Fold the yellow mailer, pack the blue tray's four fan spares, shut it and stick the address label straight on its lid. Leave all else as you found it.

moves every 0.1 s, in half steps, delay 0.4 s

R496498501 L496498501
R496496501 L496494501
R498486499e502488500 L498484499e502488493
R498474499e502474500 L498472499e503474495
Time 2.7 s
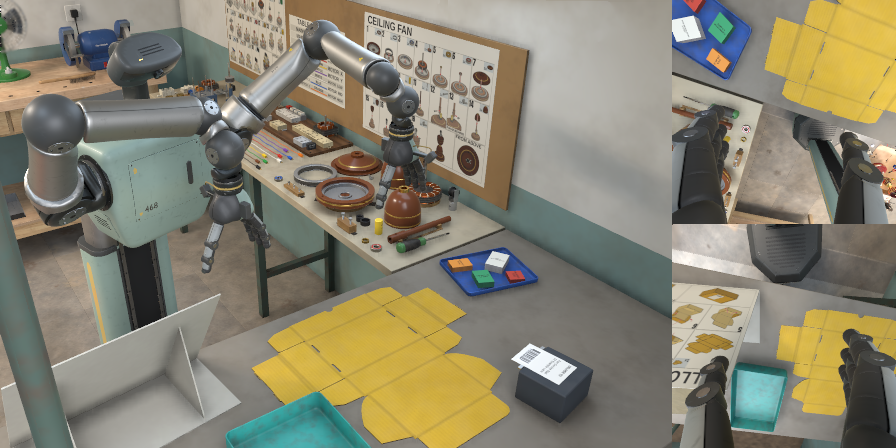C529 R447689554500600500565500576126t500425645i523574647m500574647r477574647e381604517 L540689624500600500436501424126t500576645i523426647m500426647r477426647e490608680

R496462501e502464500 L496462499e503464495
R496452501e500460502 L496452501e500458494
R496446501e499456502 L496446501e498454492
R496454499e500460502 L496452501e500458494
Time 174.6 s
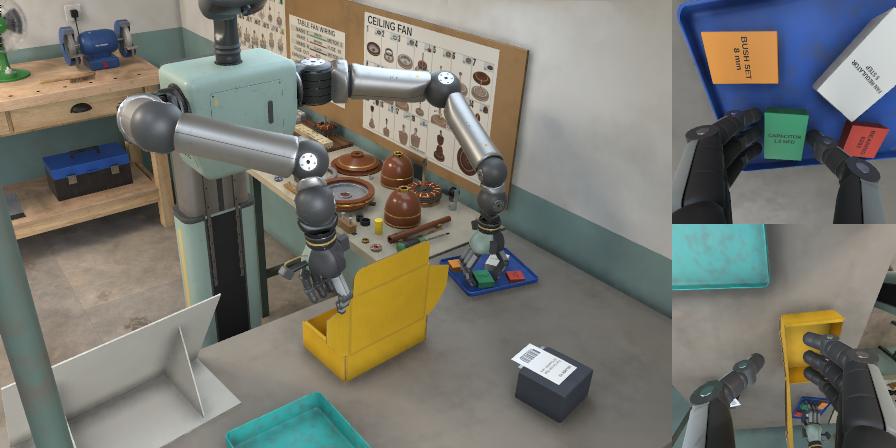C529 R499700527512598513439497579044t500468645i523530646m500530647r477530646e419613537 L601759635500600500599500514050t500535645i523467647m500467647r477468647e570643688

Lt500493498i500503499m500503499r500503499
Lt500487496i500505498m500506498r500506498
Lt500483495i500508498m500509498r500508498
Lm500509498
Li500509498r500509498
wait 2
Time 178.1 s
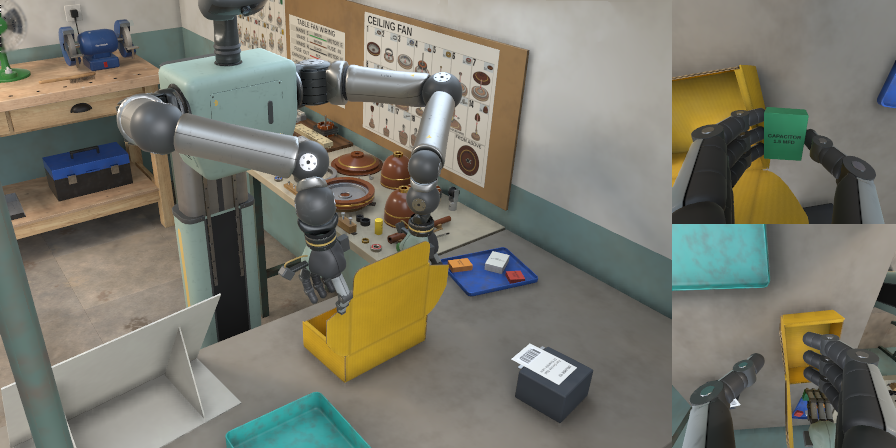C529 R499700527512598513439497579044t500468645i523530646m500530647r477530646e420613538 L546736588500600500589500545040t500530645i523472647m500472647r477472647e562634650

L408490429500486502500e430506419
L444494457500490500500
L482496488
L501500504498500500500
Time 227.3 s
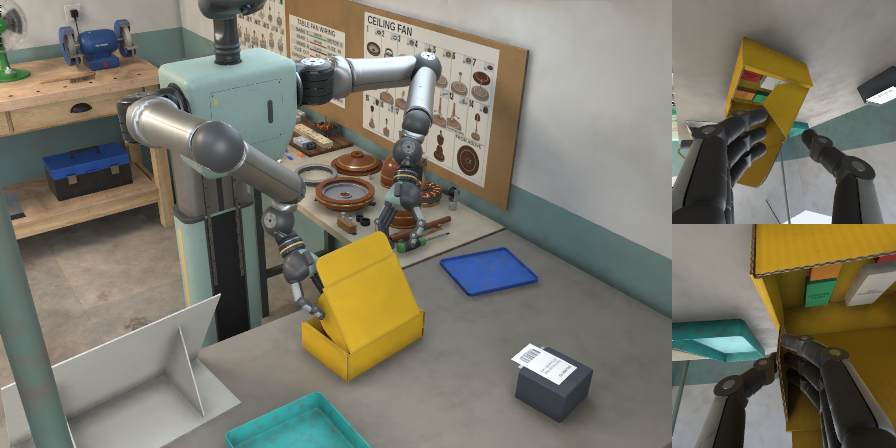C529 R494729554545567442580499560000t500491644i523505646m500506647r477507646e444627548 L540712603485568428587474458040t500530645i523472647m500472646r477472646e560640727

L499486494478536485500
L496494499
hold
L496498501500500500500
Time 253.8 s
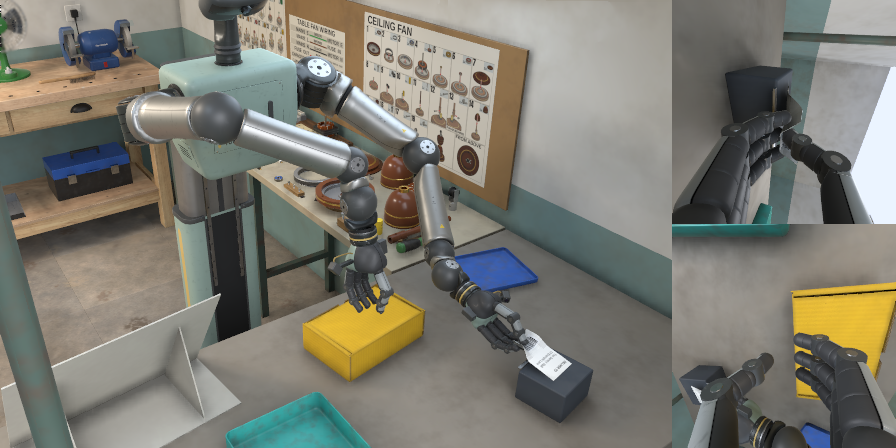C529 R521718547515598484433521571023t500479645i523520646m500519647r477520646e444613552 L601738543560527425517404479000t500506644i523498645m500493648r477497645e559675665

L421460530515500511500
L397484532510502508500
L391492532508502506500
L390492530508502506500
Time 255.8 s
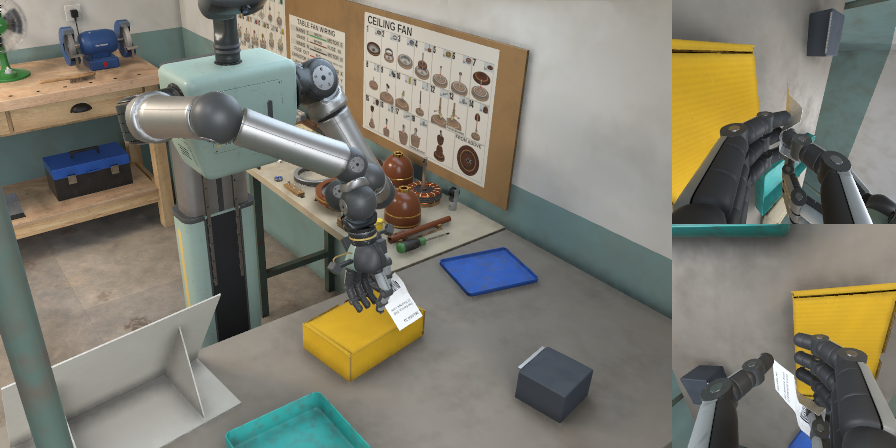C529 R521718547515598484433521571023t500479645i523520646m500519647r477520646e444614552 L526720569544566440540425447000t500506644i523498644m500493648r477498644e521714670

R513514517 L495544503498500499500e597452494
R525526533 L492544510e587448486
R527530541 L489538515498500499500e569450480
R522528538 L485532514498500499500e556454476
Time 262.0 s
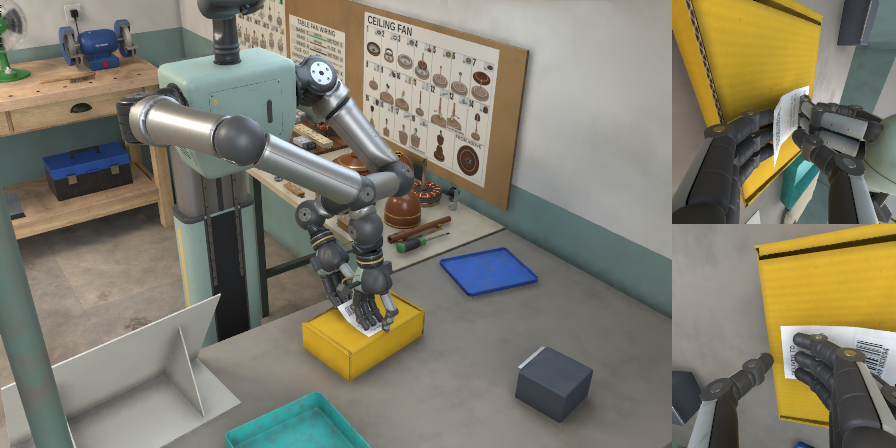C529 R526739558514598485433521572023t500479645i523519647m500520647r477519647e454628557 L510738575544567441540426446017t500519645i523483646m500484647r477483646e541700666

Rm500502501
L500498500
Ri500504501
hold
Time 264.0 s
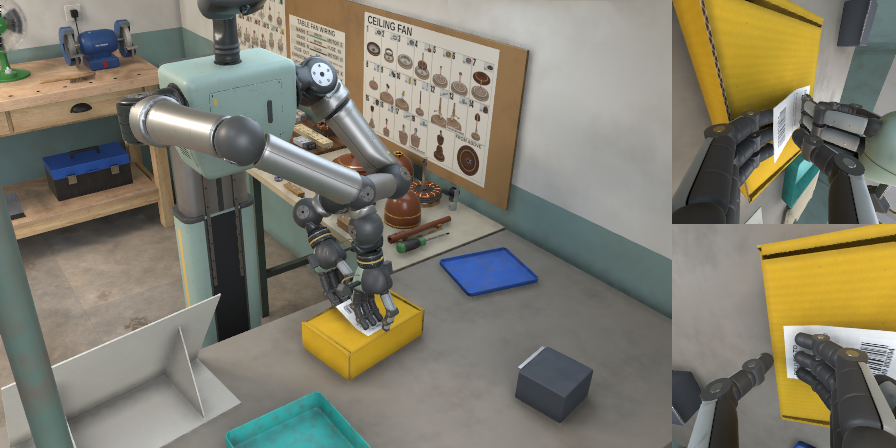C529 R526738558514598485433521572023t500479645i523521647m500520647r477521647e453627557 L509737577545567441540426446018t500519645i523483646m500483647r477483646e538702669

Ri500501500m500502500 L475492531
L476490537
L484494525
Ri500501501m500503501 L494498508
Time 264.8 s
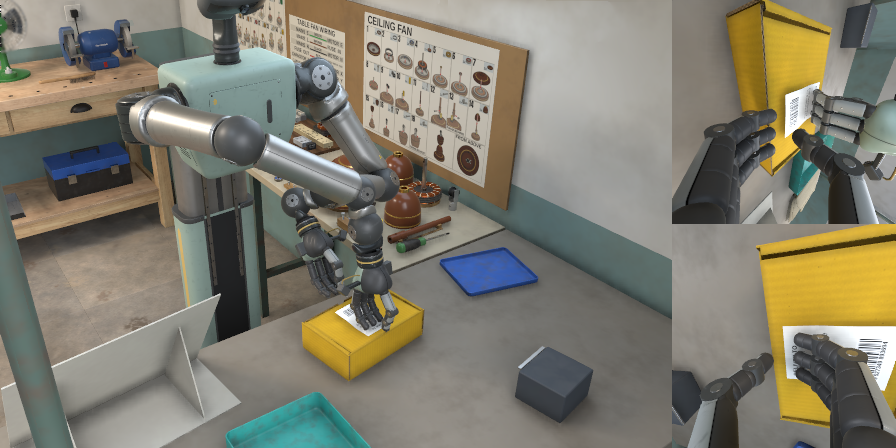C529 R526739558515598485433521572023t500479645i523520646m500519646r477520646e453628557 L500735588544567441540426446018t500519645i523483646m500483647r477483646e532709678

L526492506506498507500t500506500i500494500m500494500r500494500e509498535
L551486512513496511500t500509500i500491500m500491500r500491500e492512574
Rm500504501 L563482513516496513500t500511500i500489500m500489500r500489500e442536589
L566482510516496513500t500512500i500489500m500489500r500488500e382558573
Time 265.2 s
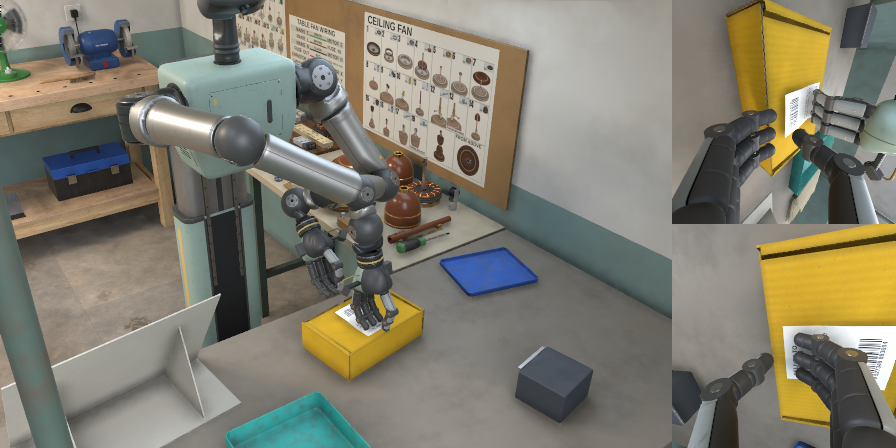C529 R526739558514598485433521572023t500479645i523520646m500519646r477520646e454628557 L501735588544567441540426446019t500519645i523482647m500483647r477483646e532709678

Rm500504501r500502502 L564484508516496513500e343562532
L564488507518494512500e336550482
L572494498522492515500e360530422
Rm500504501 L579500486530490521500e410508372
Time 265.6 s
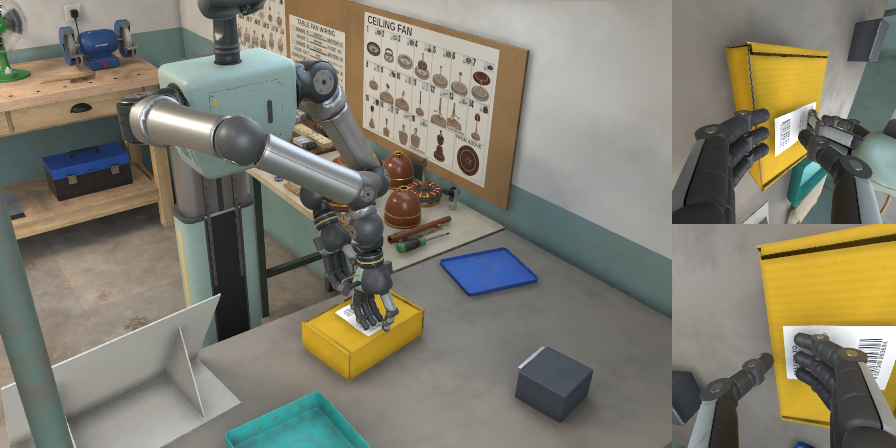C529 R526739558514598485433521572023t500479645i523520646m500520646r477520646e453628557 L514732590538578451549438439040t500529645i523472647m500472647r477472646e517717694

L567506479530492521500e468490374
Ri500502501 L533522483518496512500e504492441
L509532494e515500502
L500530500
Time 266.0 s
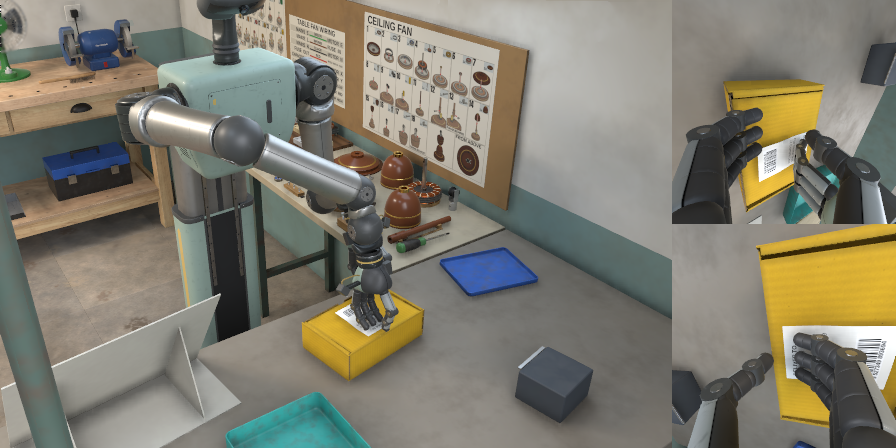C529 R526739558515598485433521572024t500479645i523520646m500520646r477520647e454628557 L529732590528590467561457433049t500534645i523467647m500467647r477467646e485724680

L498520500
L498512499
L499512496
Rr500503501 Li500496502
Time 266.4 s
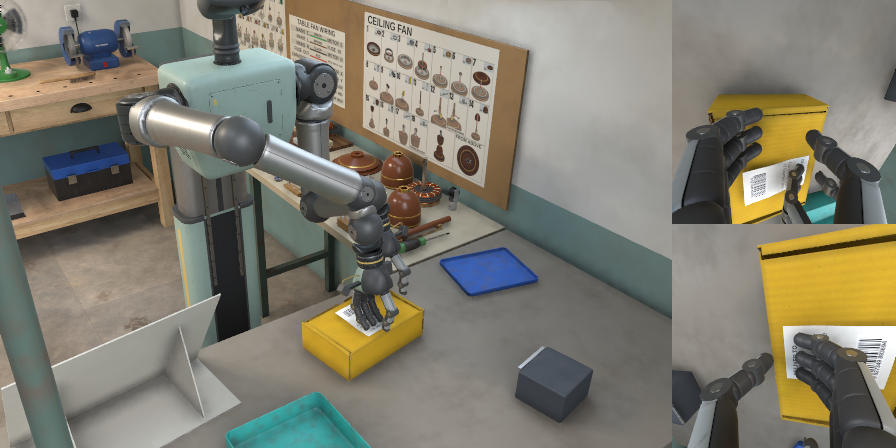C529 R526739558515598485433521572024t500479645i523520647m500520646r477520647e453628557 L534738589523594475564466431050t500535645i523468646m500467647r477467646e486723674

Li500495503
Rr500504501 Li500494503
Li500493503
Ri500502502m500503502 Li500493503
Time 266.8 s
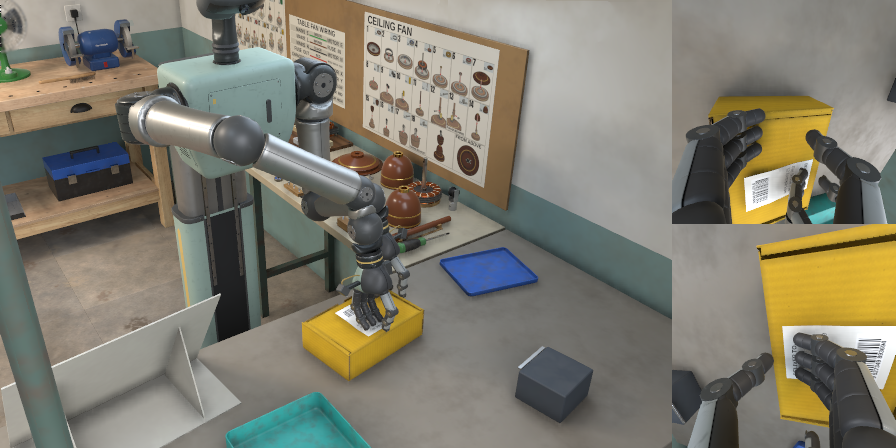C529 R526739558515598485433521572024t500479645i523520647m500520646r477520647e454628557 L533739589524594476564466431050t500535645i523471645m500467647r477467646e487723675

R498510500 L499512496i500492503
R497508497i500503502 L499514496i500491504
R496508484i500503501 Li500490504
R493510479500500502500m500503501 Li500489504
R483510492 Li500488504
R474510513r500501501 Li500487504
R466510529 L501514496i500486504
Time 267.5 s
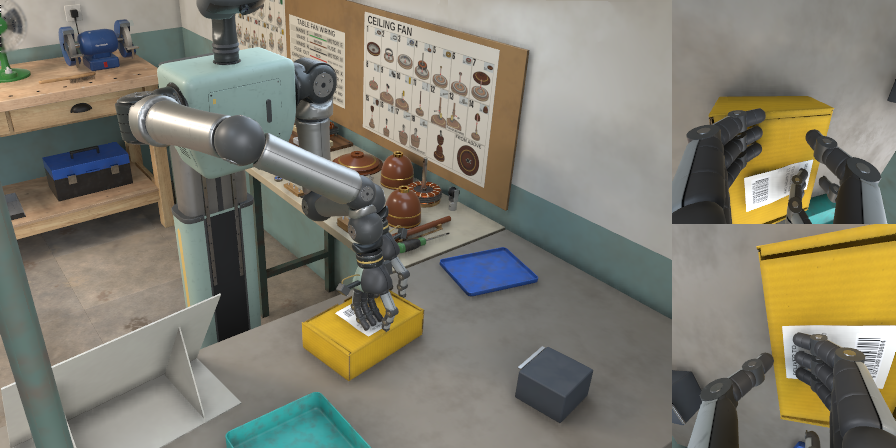C529 R526738558515598485433521572024t500479645i523519647m500520647r477520647e454628557 L533739589524594476564466431050t500535645i523471645m500467647r477467646e487723675

R460510539 Li500486504
R459508543i500504501 Li500485504
R461508543500500500500 Li500484504
R463510540m500506501r500506501
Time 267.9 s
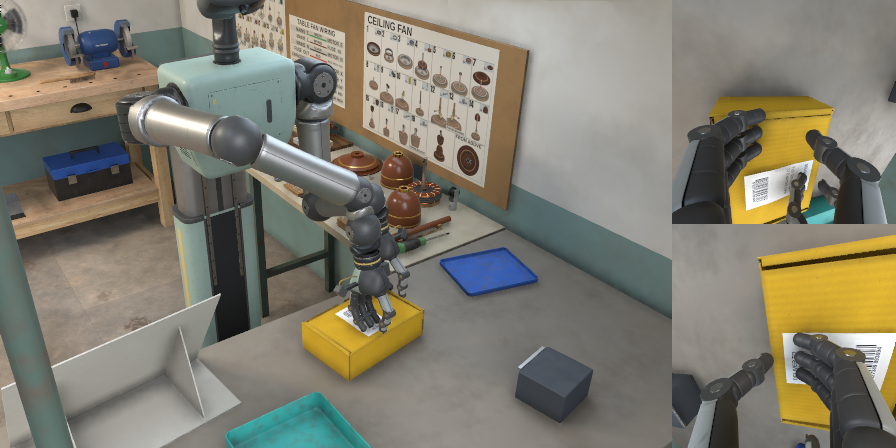C529 R523739557514598485434521572023t500479645i523519647m500519647r477520647e452627556 L533739589524594477564467431050t500535645i523471645m500467647r477467646e487723675

R468508535i500505500r500506501e498496499 Li500483504
R472506530m500506501 Li500482504
R484506525i500505501
R503506526i500504501r500505501 Li500481504
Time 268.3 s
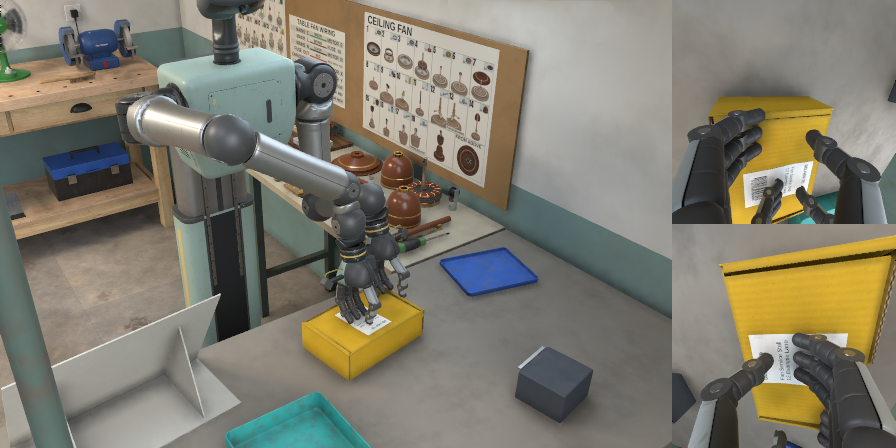C529 R515739566515598484434521572022t500479645i523519647m500518647r477518647e449626553 L533739589524594477564467431050t500535645i523470646m500467647r477467646e487723674

R519506524 Li500480504
R524506506
R526506487i500502501 Li500479503
R531506469r500503501 Li500478503
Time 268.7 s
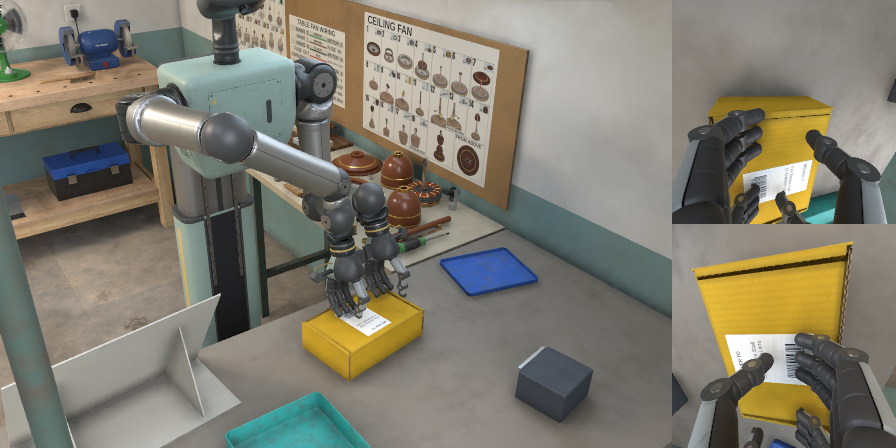C529 R510739572514598484434521572024t500479645i523521646m500520646r477520646e449625553 L534738589524594477564467431050t500535645i523470646m500467647r477467646e487723674

R535506460i500499501m500501501r500501501
R540508453m500499501r500500501 Li500477503
R540508453i500498500r500499501 Li500476502
R538508455i500498500m500498501r500498501
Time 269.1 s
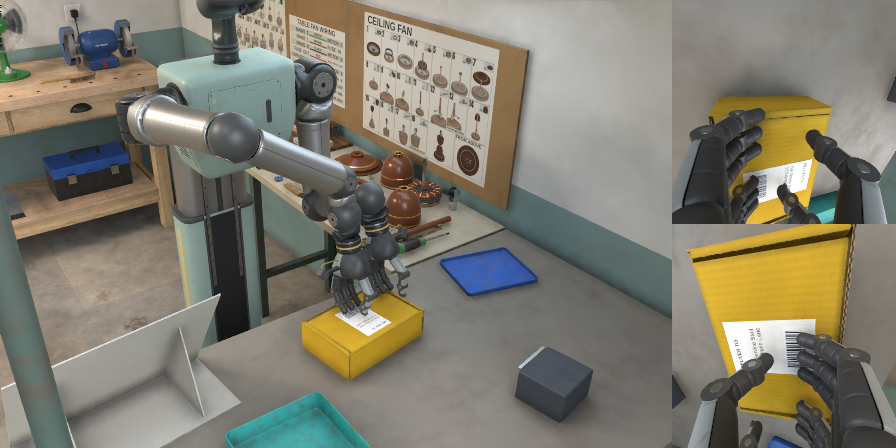C529 R515739572514598485433520572027t500479645i523523647m500523647r477523647e452626556 L533738589524594476564466431050t500535645i523470647m500467647r477467646e488723674

R535508460i500498500m500498501r500498501 Li500476502
R527508468m500498500r500497500 Li500475502
R517508477m500498500
Ri500499499r500498500
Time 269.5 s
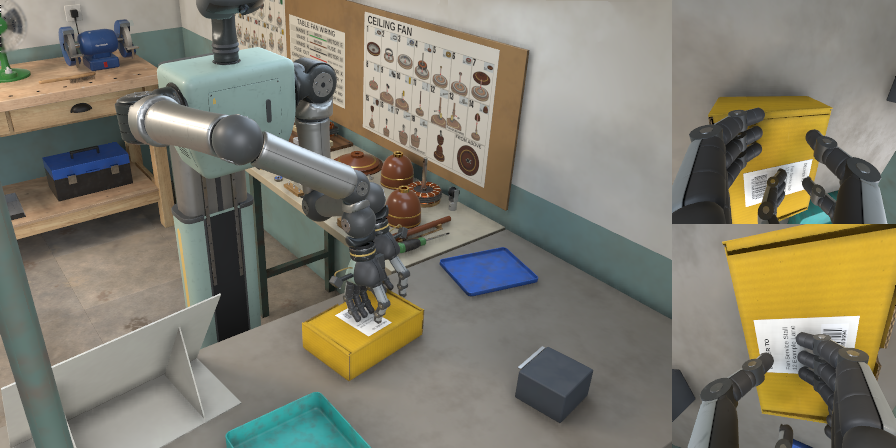C529 R524739563514598486433520572027t500479645i523522647m500523647r477523647e454628558 L534738589524594476564466431050t500535645i523469647m500467647r477467646e488723674

R502508493 Li500474501
Rm500499500
R501508496
R497496497t500497500i500503500m500502500r500502500 Li500474501
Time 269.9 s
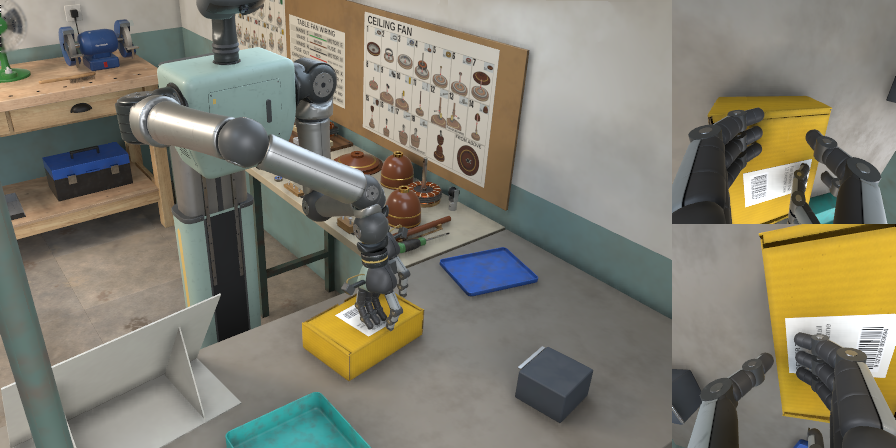C529 R529738558514598486433520572024t500479645i523520647m500520647r477520647e456630559 L534738589524594476564466431050t500535645i523469647m500467647r477467646e488723674

R485458500t500494500i500506500m500507500r500507500e488460493 Li500473501
R470420504t500490500i500509500m500510500r500510500 L500506500
R448408507t500489500i500511500m500512500r500512500 L507472504
R430420501t500491500m500508500r500508500 L525442510
R415440482 L558438516i500499500
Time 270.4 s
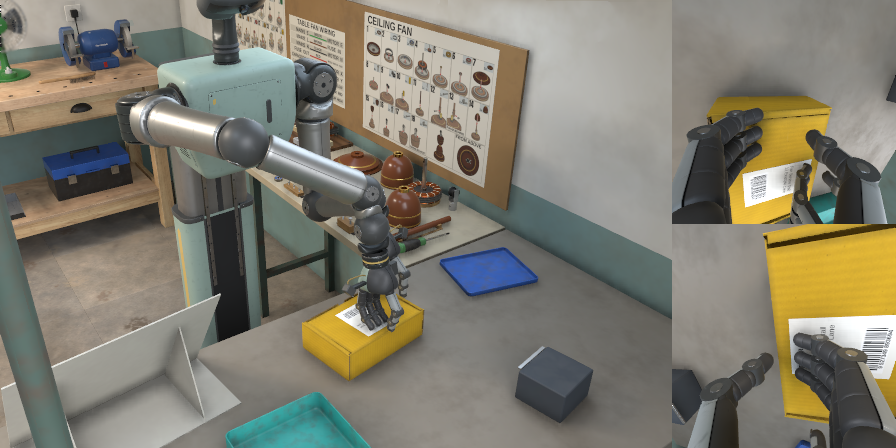C529 R528737557514598485434520572025t500478645i523521646m500520647r477520647e454626558 L534738589524594476564467430050t500535645i523468646m500467647r477467646e487723674

R406458464 L586452523i500517500
R406466454e415464458 L597462525i500521499
R417472459 L599464524i500516499
R453484479 L598464527i500509499
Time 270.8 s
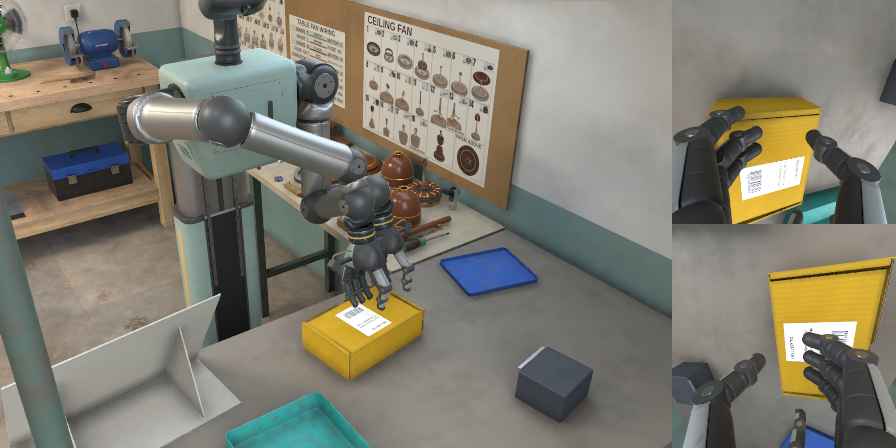C529 R517720557515598484434521572047t500467645i523531646m500532647r477532647e441612550 L539730590523594475564466431050t500535645i523444648m500467647r477467646e485722666

L587468525
L547482515
L514494507
hold
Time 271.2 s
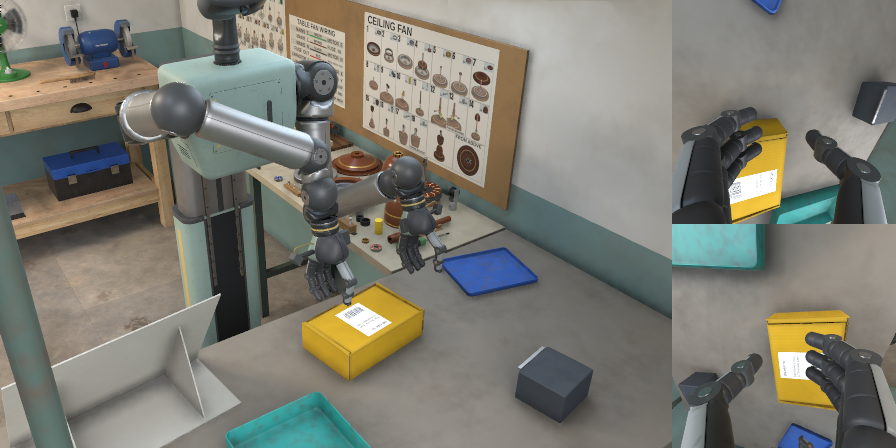C529 R498713548515598485434521572050t500466645i523533646m500533647r477533647e425606542 L560722595522594475564466431050t500535645i523464647m500467647r477467646e492718655

hold
hold
hold
hold
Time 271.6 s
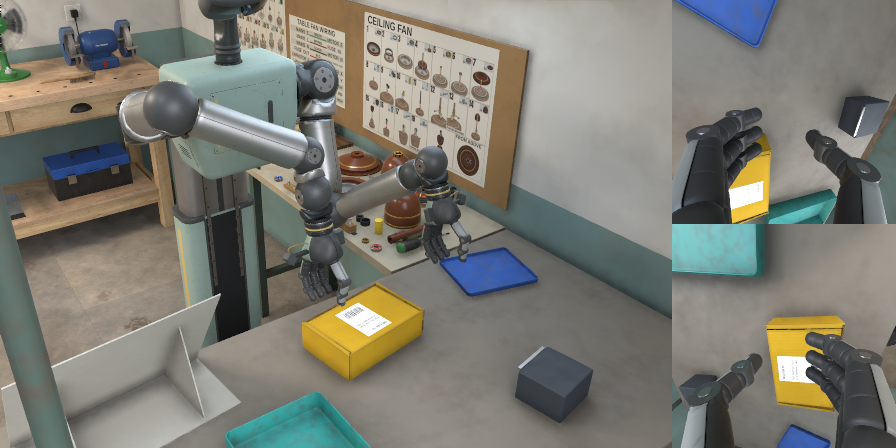C529 R498713548514598485433521572050t500465645i523533646m500533647r477533647e425605543 L570719598523594475564466431050t500535645i523467647m500467647r477467646e496716653

R500500502
hold
hold
hold
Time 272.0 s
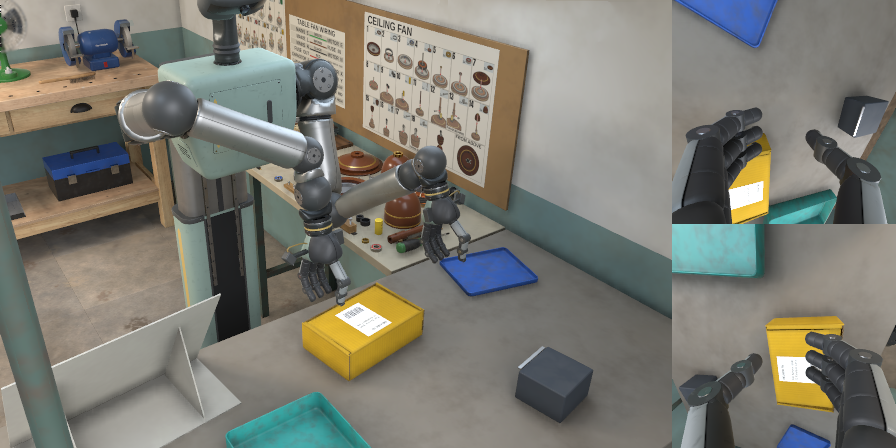C529 R498713548514598485434521572050t500465645i523533646m500533647r477533647e425605543 L569719598523594475564466431050t500535645i523467647m500467647r477467646e496716653

hold
hold
hold
hold
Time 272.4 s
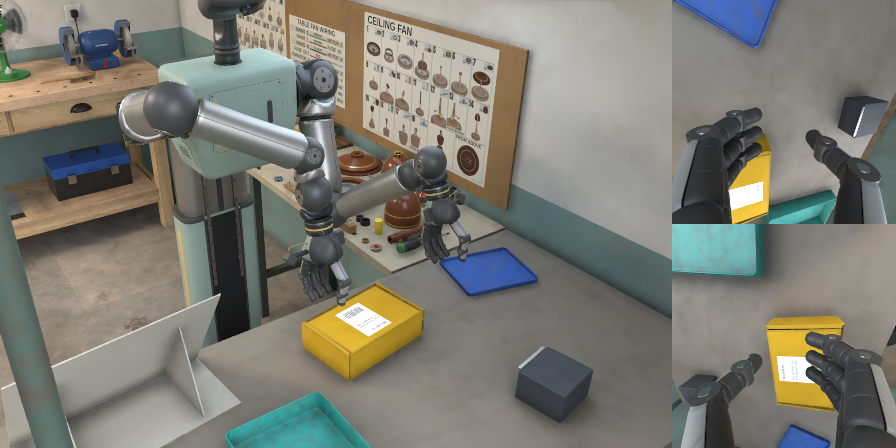C529 R498713548514598485434521572050t500465645i523533646m500533647r477533647e425606543 L569719598523594475564466431050t500535645i523467647m500467647r477467646e496716653

hold
hold
hold
hold
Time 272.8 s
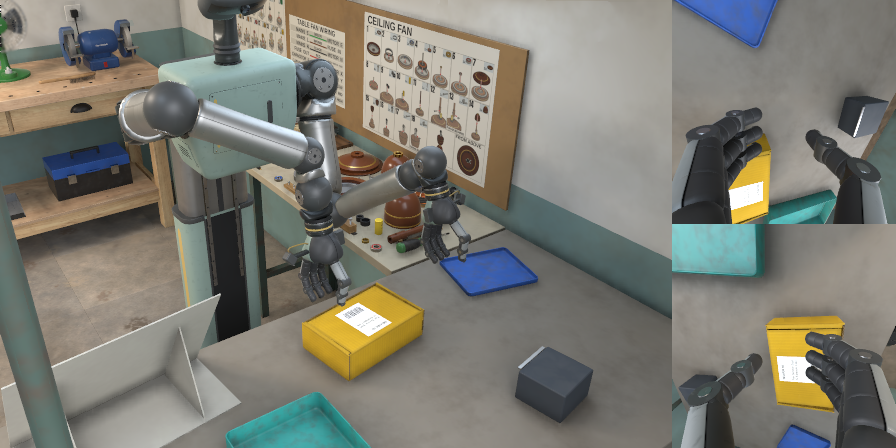C529 R498713548514598485434521572050t500465645i523533646m500533647r477533647e425606543 L569719598523594475564466431050t500535645i523467647m500467647r477467646e496716653

hold
hold
hold
hold
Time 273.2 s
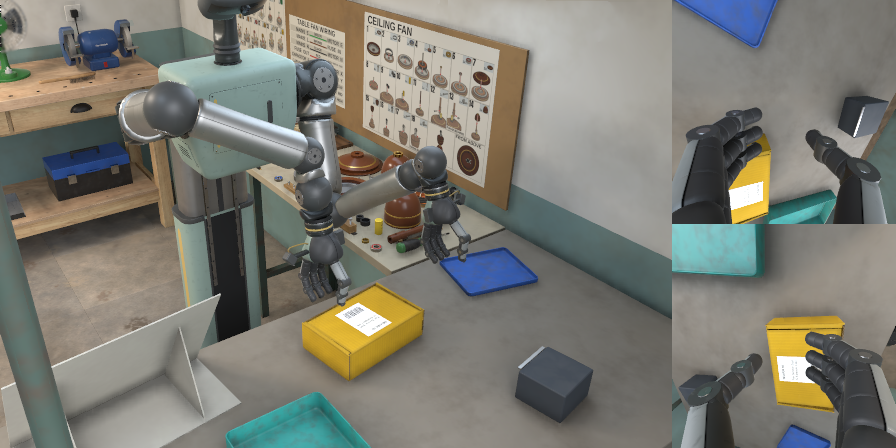C529 R498713548514598485434521572050t500465645i523533646m500533647r477533647e425606543 L569719598523594475564466431050t500535645i523467647m500467647r477467646e496716653

done
